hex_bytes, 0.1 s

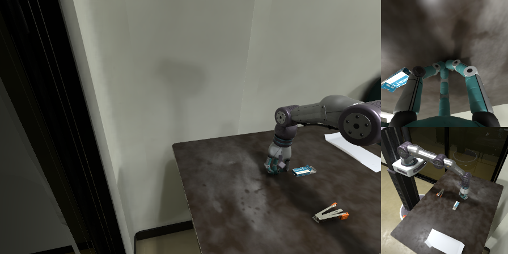R 309 531 597, 0 100 1, -67 -1 74, 3, tips 0 -6 121, 8 5 122, -8 5 122. Camera 543, 0 50 87, 100 0 0

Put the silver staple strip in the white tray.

8017FD7F2800800800FFF800800800800800800800800800
